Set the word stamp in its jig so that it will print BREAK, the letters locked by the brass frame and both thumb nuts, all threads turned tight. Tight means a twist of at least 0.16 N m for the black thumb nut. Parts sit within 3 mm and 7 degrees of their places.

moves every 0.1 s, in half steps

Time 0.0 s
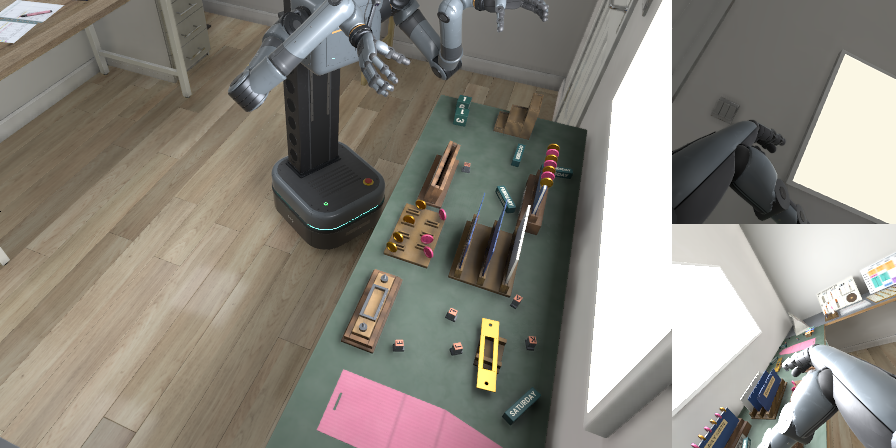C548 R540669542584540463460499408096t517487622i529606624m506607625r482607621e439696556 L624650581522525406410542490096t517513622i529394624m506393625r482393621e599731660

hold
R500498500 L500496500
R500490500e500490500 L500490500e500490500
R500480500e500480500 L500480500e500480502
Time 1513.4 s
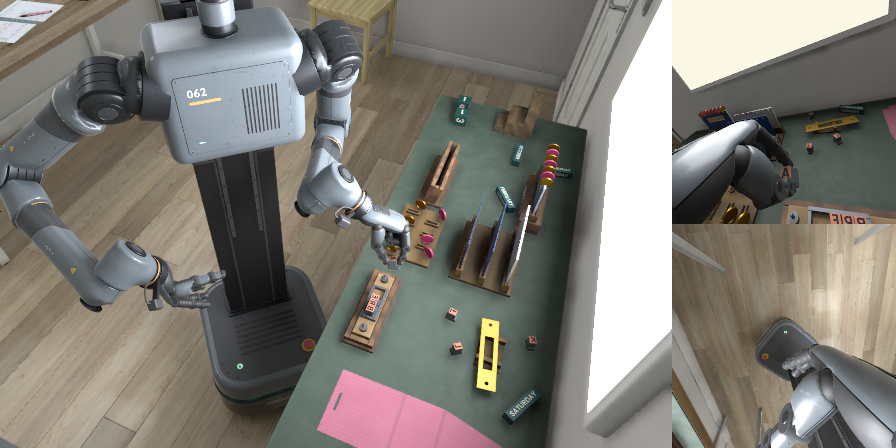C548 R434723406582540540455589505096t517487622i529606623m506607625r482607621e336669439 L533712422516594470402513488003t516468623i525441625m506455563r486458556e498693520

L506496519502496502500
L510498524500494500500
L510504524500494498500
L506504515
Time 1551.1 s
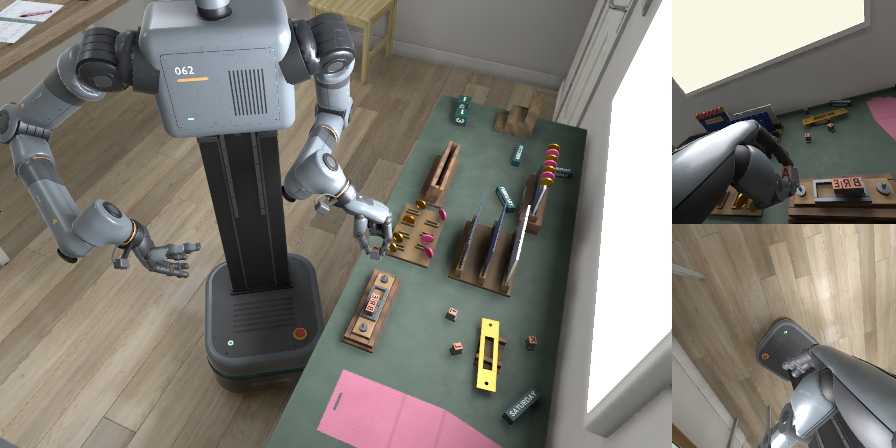C548 R417723426588540525456589513096t517487622i529606623m506607625r482607621e327670476 L524712429513594470401513498003t517468623i525441625m506455563r486458556e499691529

B501500500
B510500500
B525500500
L501502494500500500500 B537500500
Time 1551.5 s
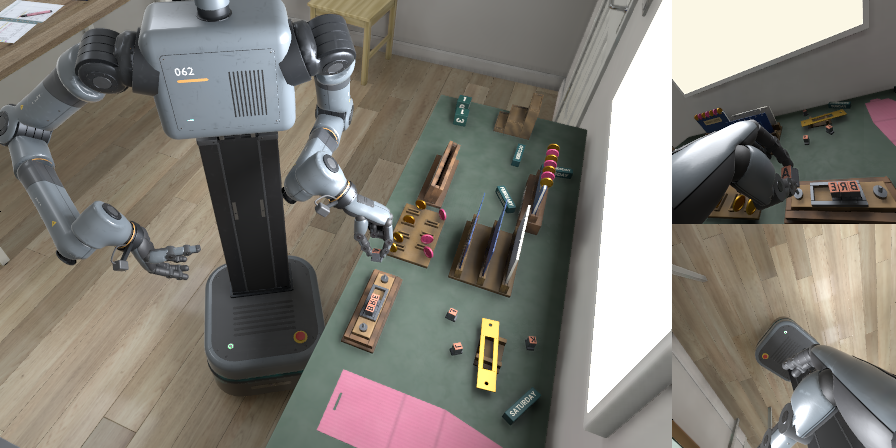C548 R418722423588540525456589512096t517487622i529606623m506607625r482607621e327670471 L524711425513594469401513498003t517468623i525441625m506455563r486458556e500691524

B539500500
B530500500
L501498504 B515500500
hold
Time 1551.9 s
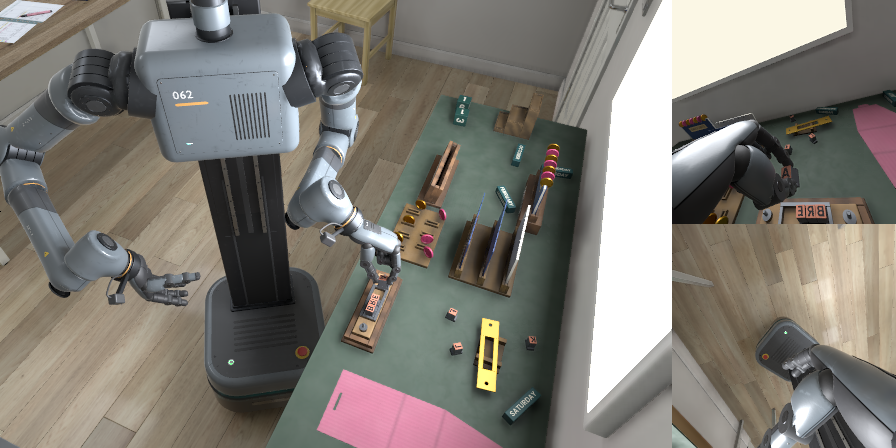C548 R420724407588540525456589513096t517487622i529606623m506607625r482607621e330670458 L527712409513595470401513498003t517468623i525441625m506455563r486458556e502691511

hold
hold
hold
hold
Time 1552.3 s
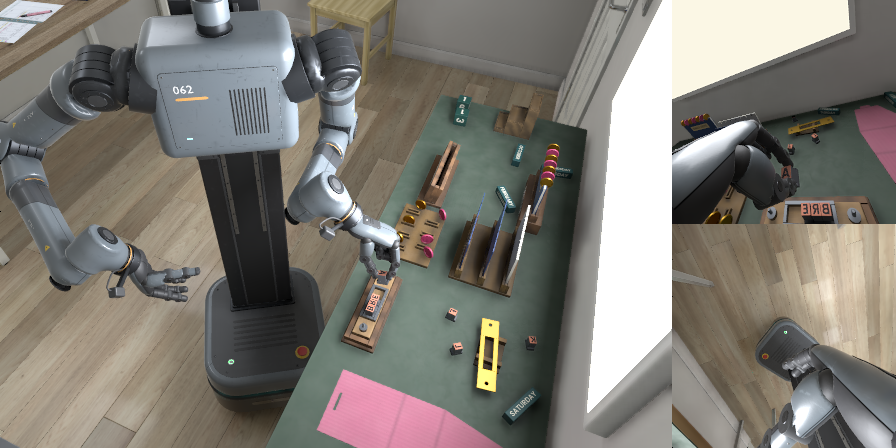C548 R420723409588540525456589513096t517487622i529606623m506607625r482607621e330670459 L527712411513594470401513498003t517468623i525441625m506455563r486458556e502691512

hold
L499498504
hold
hold
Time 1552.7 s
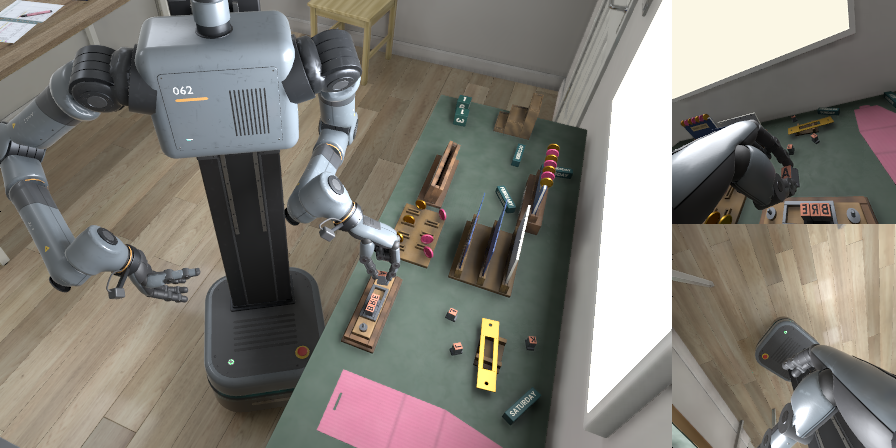C548 R420723409588540525456589513096t517487622i529606623m506607625r482607621e330670459 L526711411513594469401513498003t517468623i525441625m506455563r486458556e502691512

L503498487
L505498476500500502500
L506500472e515514466
L506502474498498498500e520512471
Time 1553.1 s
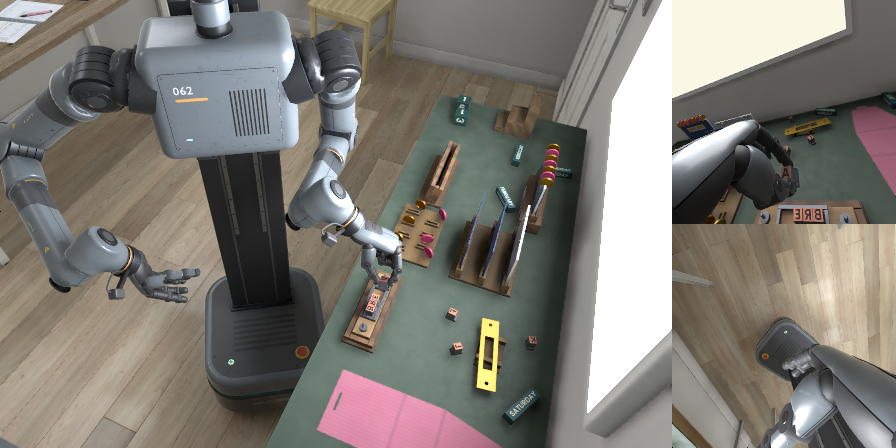C548 R420723409588540525456589513096t517487622i529606623m506607625r482607621e330670459 L527711407513594470401512498003t517468623i525441625m506455563r486458556e503694507

L507502484
L503500495500500500500
hold
hold
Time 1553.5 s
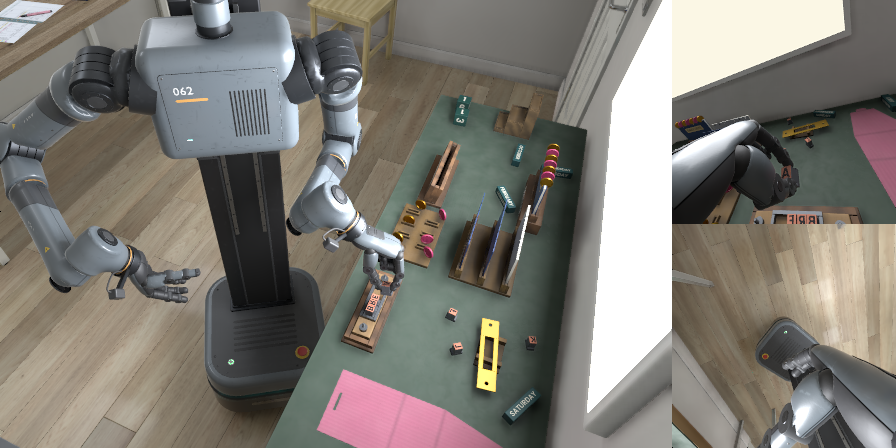C548 R420723409588540525456589513096t517487622i529606623m506607625r482607621e330670459 L528712405513594469401513497003t517468623i525441625m506455563r486458556e505695505

B499500500
B490500500
B475500500
B464500500
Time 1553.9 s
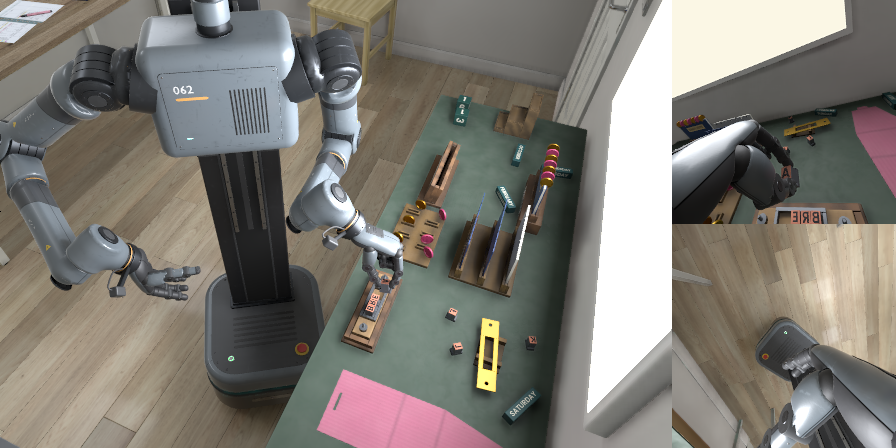C548 R420723412588540525456589513096t517487622i529606623m506607625r482607621e329670464 L528712408513594470401513497003t517468623i525441625m506455563r486458556e504695510

B461500500
B469500500
B485500500
hold
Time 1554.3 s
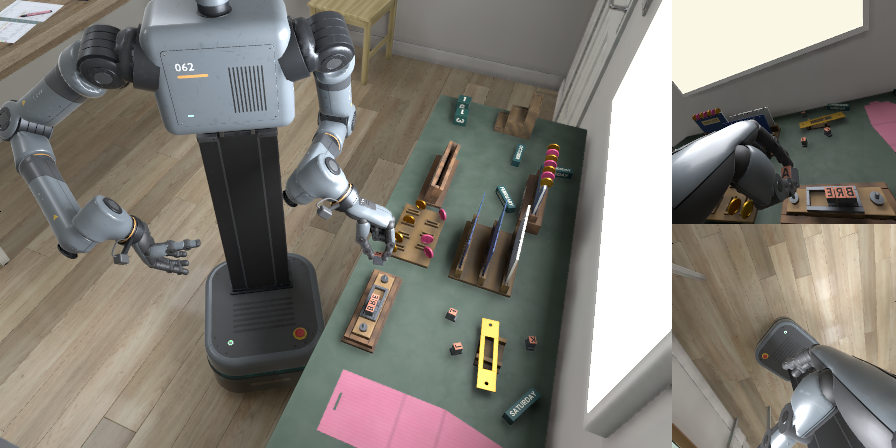C548 R417722428588540524456589512096t517487622i529606623m506607625r482607621e327670477 L525711425513594468401513497003t517468623i525441625m506455563r486458556e502694523

hold
hold
hold
hold
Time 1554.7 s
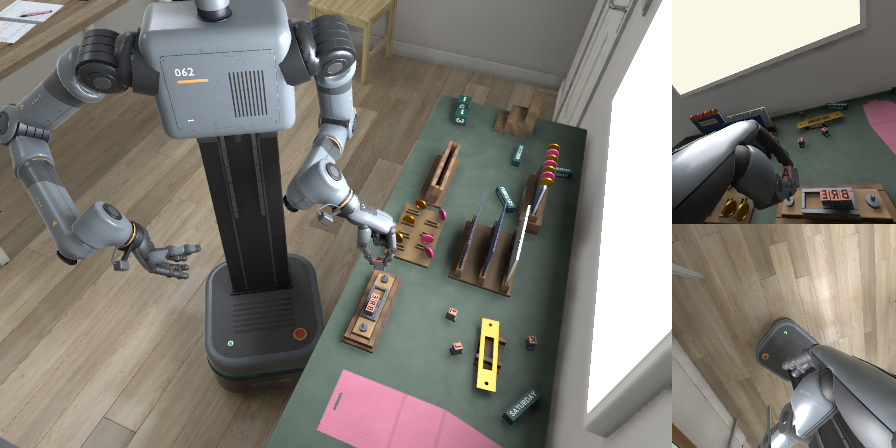C548 R417723426588540525456589513096t517487622i529606623m506607625r482607621e327670476 L525712422513594469401513497003t517468623i525441625m506455563r486458556e502695522

hold
hold
L499500506
L497496521502500502500
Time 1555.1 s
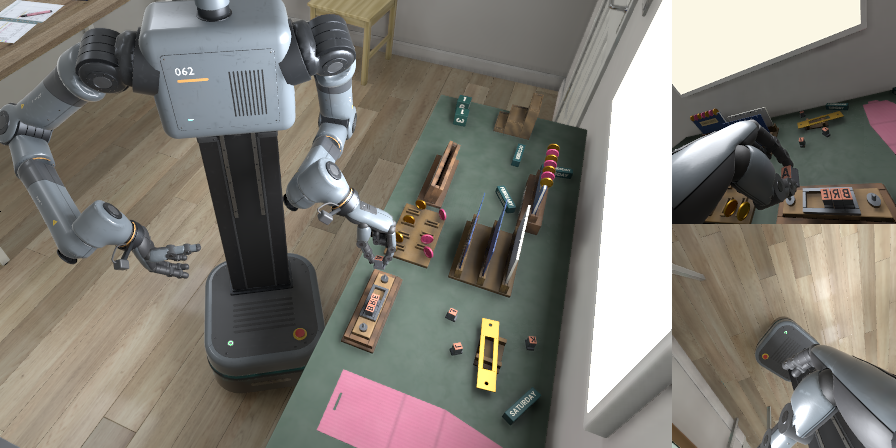C548 R417723425588540525456589513096t517487622i529606623m506607625r482607621e327670476 L525712423513594469401513497003t517468623i525441625m506455563r486458556e502694523

L497498530502500500500
L498502525
L499502513
L498502502
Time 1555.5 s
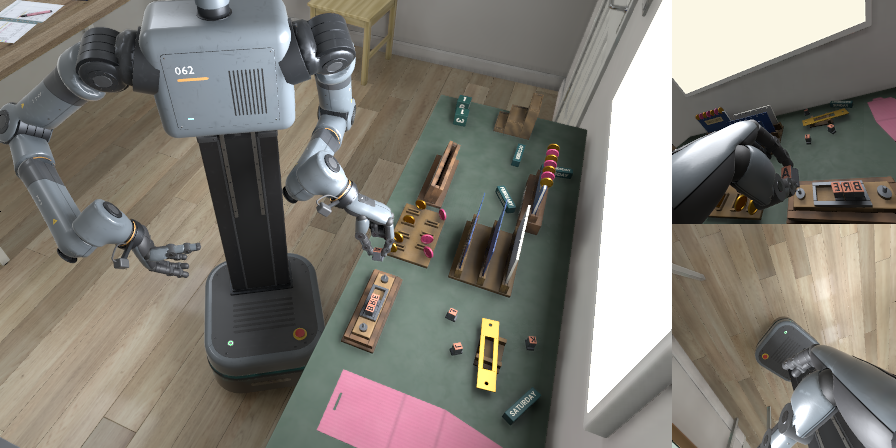C548 R417723426588540525456589513096t517487622i529606623m506607625r482607621e327670476 L524712428513594470401513497003t517468623i525441625m506455563r486458556e501692528

hold
hold
B501500500
B510500500
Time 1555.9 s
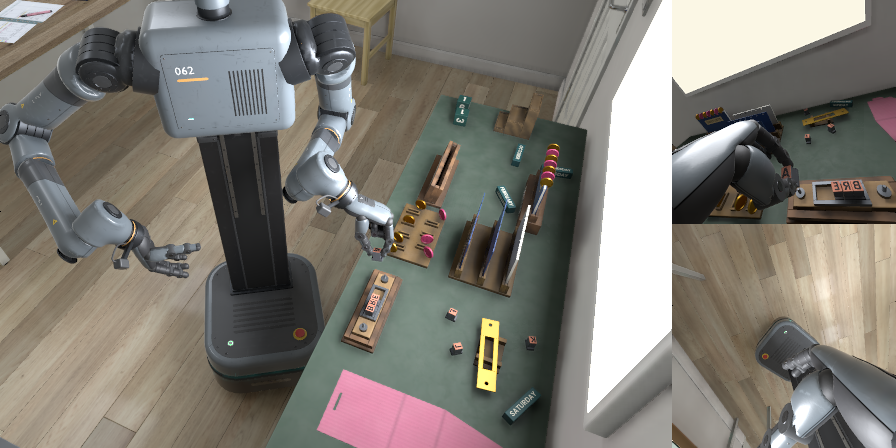C548 R417723426588540525456589513096t517487622i529606623m506607625r482607621e327670476 L524712428513595470401513497003t517468623i525441625m506455563r486458556e501692528

B525500500
B537500500
B539500500
B530500500
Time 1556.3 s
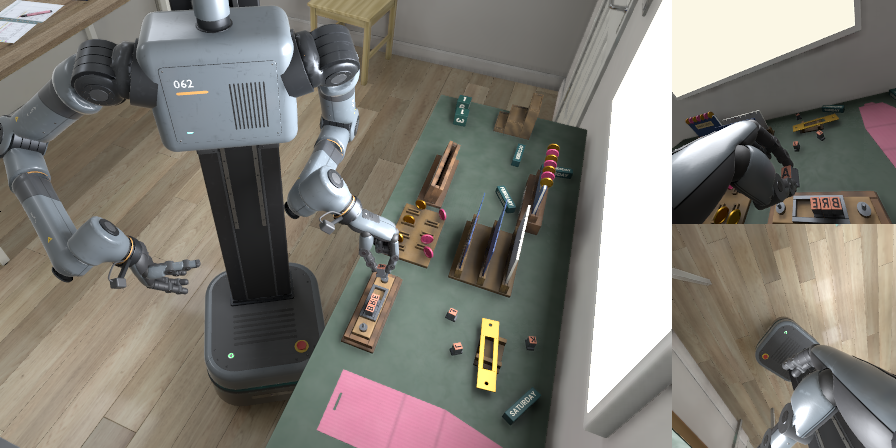C548 R420723412588540525456589513096t517487622i529606623m506607625r482607621e329670463 L527712413513595470401513497003t517468623i525441625m506455563r486458556e503692514

L499498506 B515500500
hold
hold
hold
